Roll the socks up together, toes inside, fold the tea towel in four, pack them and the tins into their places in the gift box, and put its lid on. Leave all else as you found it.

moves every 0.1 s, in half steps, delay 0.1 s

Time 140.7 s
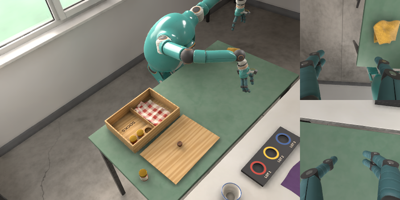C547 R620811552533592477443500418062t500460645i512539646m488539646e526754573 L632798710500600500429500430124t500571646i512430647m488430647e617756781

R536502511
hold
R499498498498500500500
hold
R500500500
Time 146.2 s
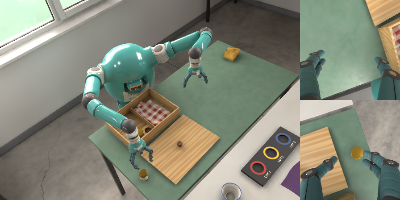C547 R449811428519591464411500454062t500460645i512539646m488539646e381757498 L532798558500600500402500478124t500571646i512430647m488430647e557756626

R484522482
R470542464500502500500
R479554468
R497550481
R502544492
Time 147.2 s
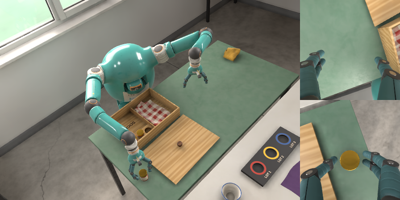C547 R445827422518591464411500455062t500460645i512539646m488539646e382766496 L532798558500600500402500478124t500571646i512430647m488430647e557756626

Rt500512500i500488500m500488500
Rt500512500
Rt500512500i500488500m500488500
Rt500502500i500498500m500498500
Rt500507498i500495499m500495499
Rt500513496i500492498m500490498
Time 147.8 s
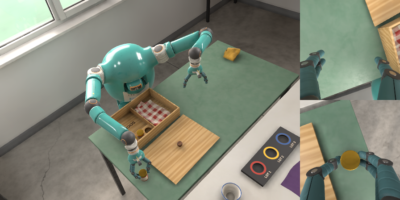C547 R445827422518591464411500455039t500471646i512527646m488528647e382766496 L532798558500600500402500478124t500571646i512430647m488430647e557756626

Rt500516495i500489497m500488497
Rm500488497
Rt500515495i500488497m500486496
Rt500515496
hold
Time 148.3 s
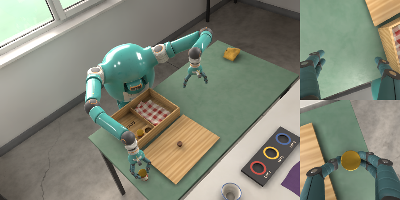C547 R445827422518591464411500455036t500474645i512526646m488528646e382766496 L532798558500600500402500478124t500571646i512430647m488430647e557756626

hold
R500478500 L545504501500494500500t500502500i500498500m500498500
R500456500 L593506501500488500500
R500446500 L611508503500484500500
R501448502 L609508503500484500500
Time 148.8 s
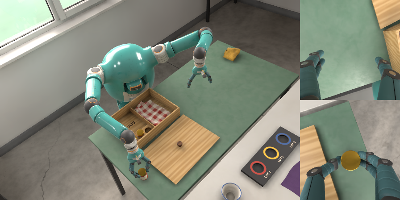C547 R445822422518591464411500455036t500473645i512526646m488527646e382764496 L542799558499600500404499474126t500573646i512428647m488428646e557756629

R499450510500502500500 L607508502500484500500
R500454523500506500500 L607508502500486498500
R502462550500514500500 L607508502499486498500
R504468575500522500500 L607508502499484498500
R504470592502526500500 L603506507500484498500
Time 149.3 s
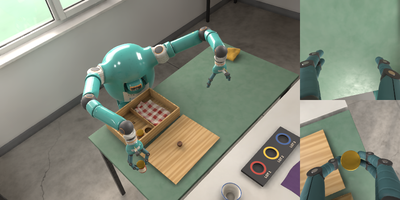C547 R446809428517591463408500460036t500473645i512526646m488527646e379756498 L572801559499600500408499460126t500573646i512428647m488428647e557758631

R505472596502526500500e479448517 L596506514500486498500
R505476596502526500500 L587508524500486498500
R505482596502526500500 L578508536500484498500
R504488598502528500500 L563506551498486500500
R505492602502528500500 L552506565498490500500
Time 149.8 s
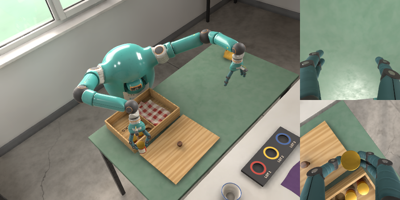C547 R446802453507591460401500483036t500473645i512526646m488527646e372743502 L597803565499600500415500447126t500573646i512428647m488428647e558760627

R507496605502528500500 L540506580500490498500
R507498605502530500500e522464520 L528506592500490498500
R505500604502530500500 L522504600500490498500
R505500604502528500500 L519504604500490500500
R507504597502528500500 L519506604500490500500e477488560
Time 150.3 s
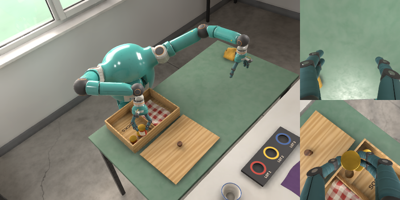C547 R447801482496591460401500510036t500473645i512526646m488527646e376734507 L607805588500600500421500439126t500573646i512428647m488428647e555756641

R505508586502528500500 L519506606500490500500
R503520563502520500500 L519506606500490500500
R503532538 L518506608502490500500
R500544516502502500500 L517504603500490500500
R500550506 L517504603500490500500
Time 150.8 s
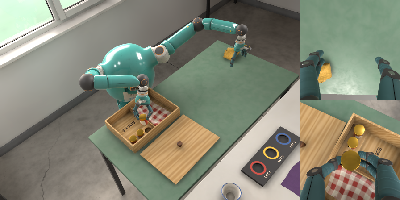C547 R448805502488592462404500529036t500473645i512526646m488527646e384732510 L612806618500600500427500431126t500573646i512428647m488428647e548752655

R501552502e515516491 L519504606500490500500e484502529
R500546500 L519506606500490500500
R500528500 L519506606500490500500
L519506606502490499500
L517506605502490499500
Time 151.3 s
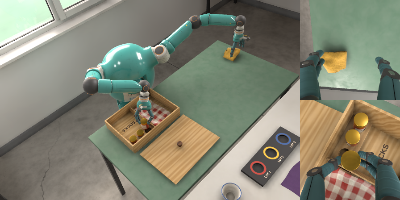C547 R448817503488592462404500529036t500473645i512526646m488527646e387736508 L616807647500600499434499425126t500573646i512428647m488428647e543752662

L517506597500492500500
L510502558500496500500
L503500519
hold
hold
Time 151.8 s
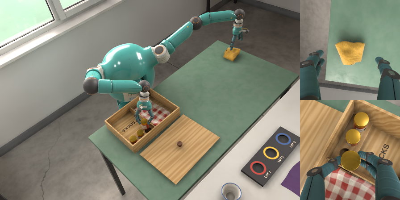C547 R448817503488592462404500529036t500473645i512526646m488527646e387736508 L619808666500600499439499421126t500573646i512428647m488428647e545754661

R510504494489502503500
R519506490480502507500
R523506489475500508500
R519506490477500509500
R510510494486500505500
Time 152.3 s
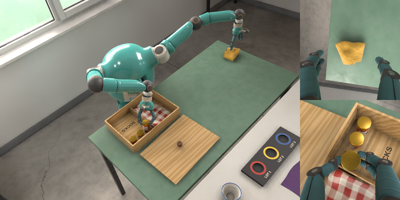C547 R451818501485587454405499530036t500473645i512526646m488527646e395736510 L619808667500600500439500421126t500573646i512428647m488428647e545754662

R504512499
R501512504
R502508507
R501510502507500498500
R499512496514500495500
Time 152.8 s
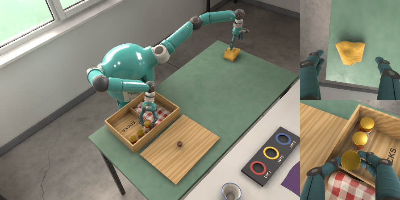C547 R453821501483583446405499530036t500473645i512526646m488527646e400737511 L619808666500600500439500421126t500573646i512428647m488428647e545754662

R496512491516500496500
R497512489516500494500
R497510489518500494500
R497508489516500494500
R498506493509500496500
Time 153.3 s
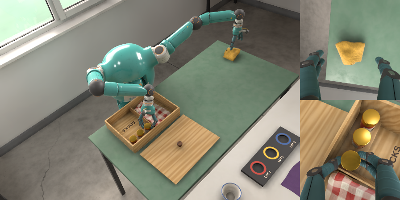C547 R452824499486590459405499530036t500473645i512526646m488527646e394741507 L619808666500600500439500421126t500573646i512428647m488428647e545754662

hold
hold
Rt500511497i500491498m500489498
Rt500504499i500497499m500496499
R498502501t500499500i500501500m500501500
Rt500498500i500502500m500502500
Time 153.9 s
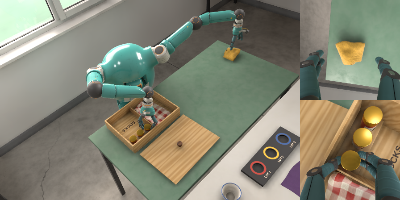C547 R452825498488592463405500530036t500473645i512526646m488527646e392742505 L619808666500600500439500421126t500573646i512428647m488428647e545754662

Rt500497500i500504500m500504500
hold
Rm500502500
hold
Rt500498500i500501500
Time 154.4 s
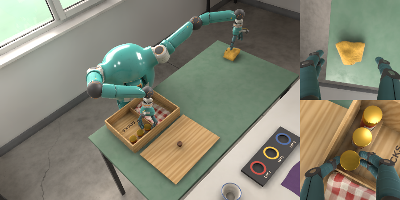C547 R452825498488592463405500530044t500469645i512530646m488531646e392742505 L619808666500600500439500421126t500573646i512428647m488428647e545754662

R500496502i500501500m500501500
R500492506t500498500i500502500
R503478511
R506464516t500497500i500503500m500502500
R509450523
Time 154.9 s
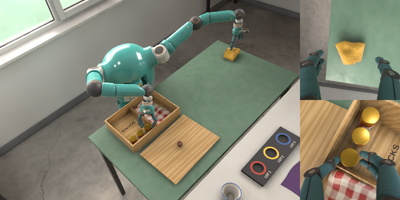C547 R452822500488592463405500530048t500467645i512532646m488532646e392741506 L619808666500600500439500421126t500573646i512428647m488428647e545754662

R506442526502500500500t500497500i500503500m500503500e499464520
R489444520502502500500
R465452508504506499500 L500502500500498500500t500501500
R435468490507510496500 L493512502500496500500
R411478476508514494500 L486520505500494500500i500499500m500499500
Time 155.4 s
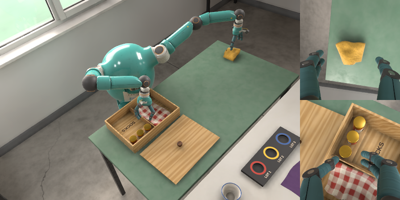C547 R448808504488593465405500533053t500464645i512535646m488534646e387733509 L619809667500600500439500420126t500574646i512428647m488428647e545754662

R400482471510514494500 L483522508500494500500e483504525
R401482469510514494500 L483524508500494500500
R403484469510516494500e387510513 L484526506500494500500
R403484469510516494500e392512520 L484526506500494500500t500501500i500499500m500499500
R400482471510516494500e393520525 L486526507500494500500
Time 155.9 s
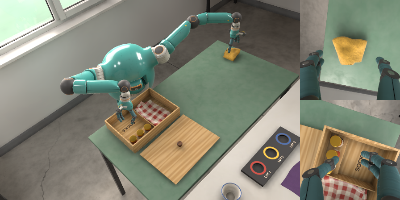C547 R424804497490596474410502544054t500464645i512535646m488535646e356734509 L615815668500600500444500417126t500574646i512427647m488427646e541755667

R400482473510516494500e398526530 L486526507500494500500
R401484477512516495500e406528536 L489532503500496500500
R402480481512518495500 L493538502
R401480492510518494500 L498542501500498500500
R401480502510518492500 L500544500
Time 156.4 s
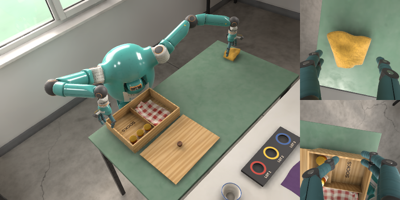C547 R394798490493599487420502559054t500464645i512535646m488535646e328741518 L612825670500600500447500415126t500575645i512426646m488426646e538756671

R400482514512518493500 L500540500
R401480523512518495500 L500534500
R402480529512516495500 L500530500
R408482530510516494500 L502526500
R443490521507510496500 L500514500
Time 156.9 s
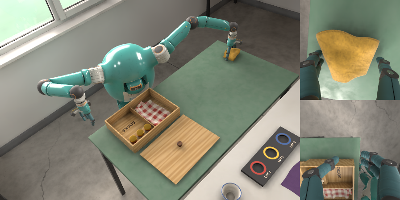C547 R369793494499600497429501571054t500464645i512535646m488535646e308753533 L612834670500600500448500415126t500575645i512426646m488426646e539758671

R482498508
hold
R502500499500502502500 Lt500496500i500505500m500505500
Lt500488500i500512500m500513500
Lt500488500i500512500
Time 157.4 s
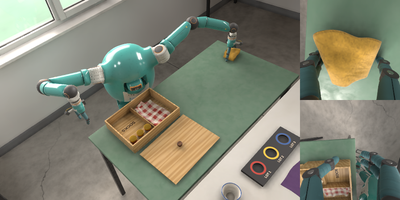C547 R362792497500600500433500574054t500464645i512535646m488535646e303757538 L612836670500600500448500415126t500573646i512429647m488428647e540759671

Lt500490500i500511500m500511500
Lt500493500i500511500m500511500
Lt500494500i500511500m500512500
Lt500494500i500510500m500505500
Lt500494500i500505500m500505500
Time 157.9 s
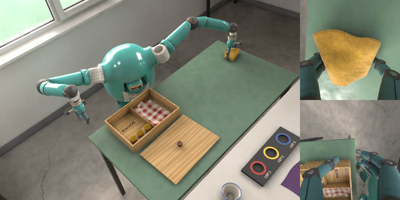C547 R362792497500600500433500574054t500464645i512535646m488535646e303757538 L612836670500600500448500415095t500558646i512446647m488447647e539759671

Lt500493500i500503500m500504500
Lt500502500i500502500
Lt500498500i500507500m500507500
Lt500494500i500510500m500510500
Lt500491500i500510500m500510500
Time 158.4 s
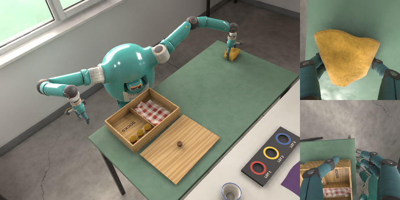C547 R362792497500600500433500574054t500464645i512535646m488535646e303757538 L612836670500600500448500415085t500554646i512452647m488452646e539759671

Lt500491500i500509500m500509500
Lt500493500i500508500m500508500
Lt500493499i500507499m500507499
Lt500494499i500507499m500507499
Lt500492499i500509499m500508499
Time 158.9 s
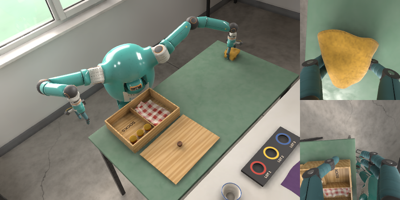C547 R362792497500600500433500574054t500464645i512535646m488535646e303757538 L612836670500600500448500415061t500542646i512464646m488464646e539759671

Lt500492500i500509500m500508500
Lt500492500i500508500m500508500
Lt500492499i500508500m500508500
Lt500492498i500508499m500508499
Lt500493498i500508499m500507499
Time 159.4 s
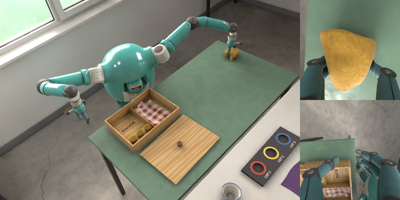C547 R362792497500600500433500574054t500464645i512535646m488535646e303757538 L612836670500600500448500415040t500532645i512475646m488475646e539759671

Lt500494499i500507499m500506499
Lm500504500
Lt500499501i500502501
Lt500501501m500501501
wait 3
L500484500
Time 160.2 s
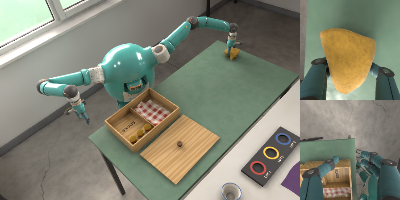C547 R362792497500600500433500574054t500464645i512535646m488535646e303757538 L612836670500600500448500415030t500528645i512481646m488480646e539759671

L500466500t500501500
L500454502i500499500e493490504
L500446502e493490504
L500430500
L498416500t500500501m500500501
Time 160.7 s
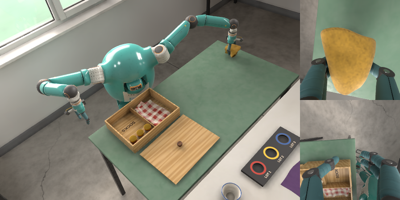C547 R362792497500600500433500574054t500464645i512535646m488535646e303757538 L612826670500600500448500415032t500529645i512480646m488481646e538756671

L492418490
L487430478i500501500
L475448461500502500500
L463464441500504500500
L453480424t500499500e473482516
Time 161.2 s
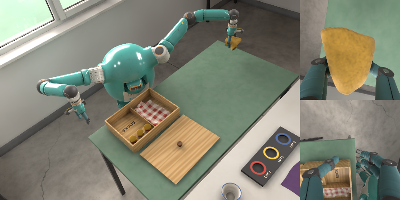C547 R362792497500600500433500574054t500464645i512535646m488535646e303757538 L610808666500600500448500415032t500529646i512480646m488480647e534749671

L448492413500502502500i500501500e476488515
L445498408500504502500
L445498408
L444496410498504500500m500501500
L442496409
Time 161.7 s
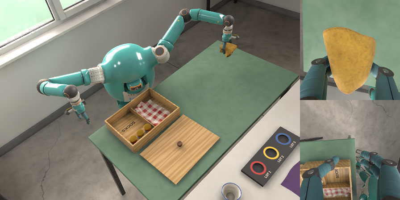C547 R362792497500600500433500574054t500464645i512535646m488535646e303757538 L595804641500600501445501417032t500529646i512481647m488480647e528744674

L444498410500504502500i500501500e506496491
L445498408500504502500t500499500e516500485
L445496406e519500482
L443496407498504501500
L442498409i500501500
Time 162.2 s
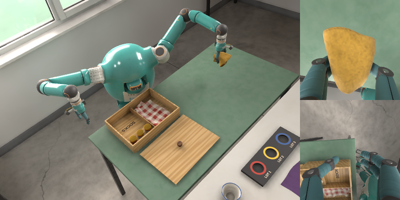C547 R362792497500600500433500574054t500464645i512535646m488535646e304757538 L580803615500600501442501418031t500529646i512481647m488481647e530742671

L442496411500504500500
L442496409500504500500m500501500
L442496409500504502500t500499500
L440496411500506502500
L440496413i500501500
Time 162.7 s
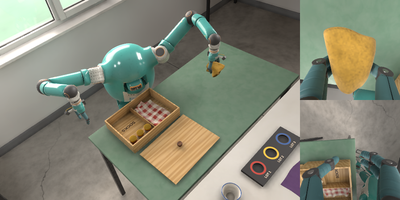C547 R362792497500600500433500574054t500464645i512535646m488535646e303757538 L564802590500600501439501421030t500528646i512481647m488481647e540743660

L439496415498504500500
L437496416498506500500
L432496419500506502500t500499500
L428496424500506502500m500501500
L425494430i500501500e534552399
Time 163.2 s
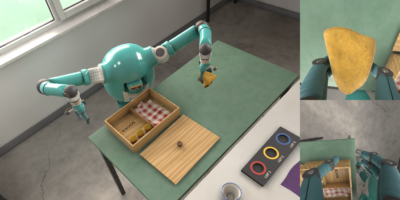C547 R362792497500600500433500574054t500464645i512535646m488535646e303757538 L547801566500600500435500424030t500528646i512482647m488481647e554754640

L426494440500504500500
L453496465500504500500t500498500
L484500490m500501499
Li500502499
Lm500502499
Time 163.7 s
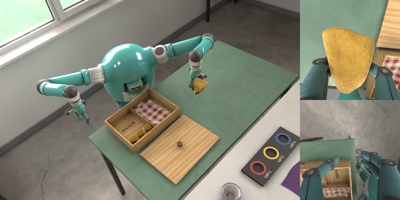C547 R362792497500600500433500574054t500464645i512535646m488535646e303757538 L533800554500600500432500426028t500527646i512482647m488482647e559763620

Lm500501500
Li500501500
L485500492
L450498471500504500500
L419496455500506500500e494516408
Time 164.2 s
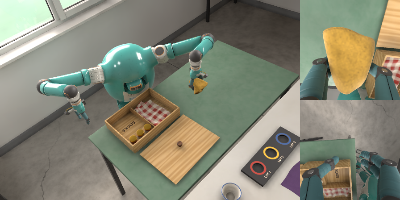C547 R362792497500600500433500574054t500464645i512535646m488535646e303757538 L533800554500600500432500426027t500527646i512483646m488483647e560763619

L404496455500506500500m500501500e483494405
L401494461500506500500e477484412
L400494464500506500500e471482412
L399500468e464478415
L399502477500504502500e460484420
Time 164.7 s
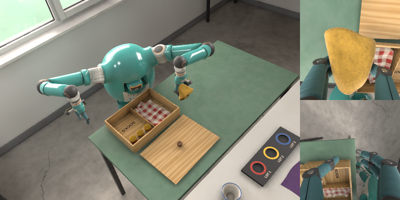C547 R362792497500600500433500574054t500464645i512535646m488535646e304757538 L510799543500600500429500430027t500527646i512483647m488483647e555762594

L399508485500504502500e457492423
L400516495i500501500e455496427
L401516502
L403518507
L402522510
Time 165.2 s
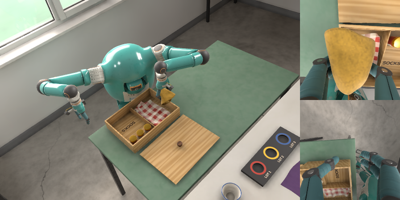C547 R362792497500600500433500574054t500464645i512535646m488535646e304757538 L479801538501600500427501432027t500527646i512483647m488483647e543759572

L402524510
L403524507
L409524502
L416526489m500501500
L428532474
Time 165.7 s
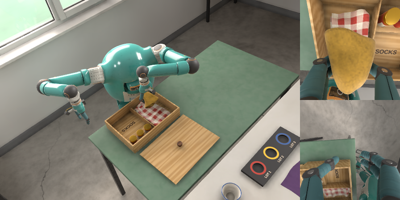C547 R362792497500600500433500574054t500464645i512535646m488535646e304757538 L455807540500600500427500432027t500527646i512483647m488483647e525760555

L438534460
L444534453
L446532451
L448530454i500501500
L450528454
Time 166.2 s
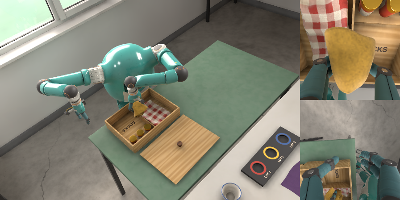C547 R362792497500600500433500574054t500464645i512535646m488535646e304757538 L435817529500600500427501432027t500527646i512483647m488483647e508765545

L452524455
L453524457t500498500
L458526463
L463526468
L469526474t500498499i500502499m500502499
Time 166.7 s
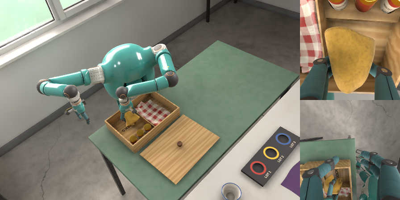C547 R362792497500600500433500574054t500464645i512535646m488535646e303757538 L423824517500600500427500432026t500526646i512483647m488483647e493769540

L478528480
L490528489m500502500
L497524497
L500514500i500501500
hold
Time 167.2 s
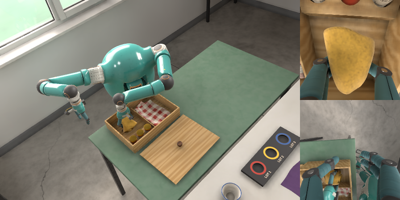C547 R362792497500600500433500574054t500464645i512535646m488535646e303757538 L418832512500600500427500432024t500525645i512484646m488484647e487773539

hold
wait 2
Lt500501500i500499500m500499500
Lt500509501i500488502m500487501
Lt500521501i500473501m500472501
Lt500525500i500470500m500470500
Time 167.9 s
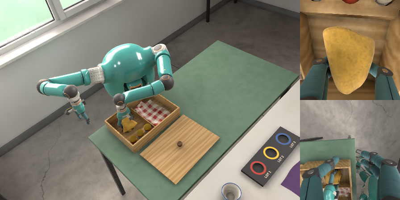C547 R362792497500600500433500574054t500464645i512535646m488535646e303757538 L418832512500600500427500432028t500527646i512482647m488482647e487773539

Li500475498m500475498
Lm500486498
Li500493499
hold
hold
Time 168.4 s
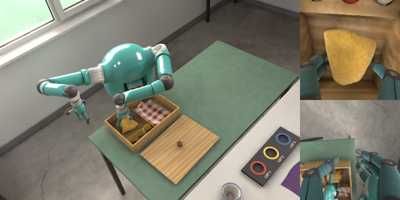C547 R362792497500600500433500574054t500464645i512535646m488535646e303757538 L418832512500600500427500432085t500552646i512449647m488450646e487773539

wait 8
L500488500t500503500i500496500m500496500
L500474500i500497500
L500466500t500506500i500494500m500494500
L500462502
L500446500
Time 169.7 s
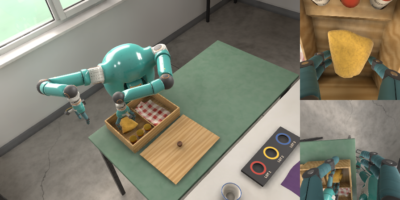C547 R362792497500600500433500574054t500464645i512535646m488535646e303757538 L418828512500600500427500432092t500555646i512446647m488446647e487771539

L502430500
L509428498
L522436493t500496500i500504500m500503500
L551458486502498500500t500495500i500502500
L578480476500496500500t500496500i500503500m500503500
